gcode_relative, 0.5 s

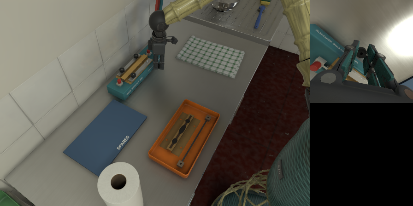R 698 -461 76, 0 0 -100, -17 99 0, 21. Base. Camera 520 365 832, 15 -60 -78, -97 -23 -1

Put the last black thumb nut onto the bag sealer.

G91 G1 X20.0 Y-3.5 Z38.3 A0.1 B-0.2 C53.4 S14.3
